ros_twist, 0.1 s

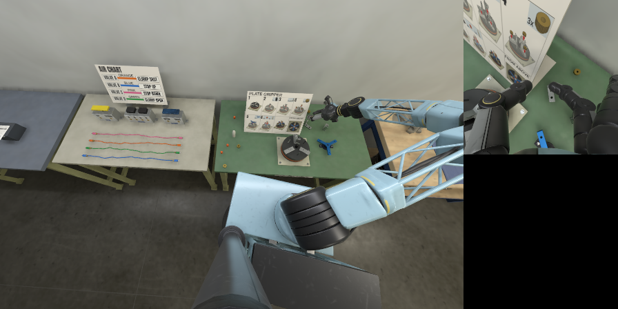R 764 -166 169, 35 46 -82, 75 -66 -5, 32, tips 0 -29 176, 30 125 157, 0 26 178, -30 125 157. Camera -4 216 1072, 37 9 -92, 23 -97 0

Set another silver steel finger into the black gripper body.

twist: {linear: {x: 0.068, y: -0.025, z: -0.156}, angular: {x: 0.03, y: -0.27, z: 0.27}}
gripper: {position: 0.032}
thumb: {thumb_x: 0.000, thumb_y: 0.000, thumb_z: 0.000}
index: {index_x: 0.000, index_y: 0.000, index_z: 0.000}
middle: {middle_x: 0.000, middle_y: 0.000, middle_z: 0.000}
ring: {ring_x: 0.000, ring_y: 0.000, ring_z: 0.000}
